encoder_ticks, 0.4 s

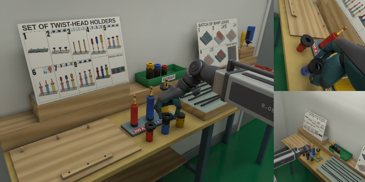R joints 17 89 30 31 -69 -60, 617 -71 86, 0 0 -100, 80 60 0, 41, tips 16 16 122, 24 71 123, 6 73 123, -8 28 69, -16 30 59. Torso joints 594. Base. Camera 146 581 572, 64 -64 -43, -71 -71 1
2242,3063,30,2404,1269,1364,41,16,16,122,24,71,123,6,73,123,-8,28,69,-16,30,59,594,0,0,2048

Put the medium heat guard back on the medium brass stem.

2228,3175,42,2349,1218,1508,27,17,37,117,23,61,121,5,60,119,-8,28,65,-16,31,58,594,0,0,2048
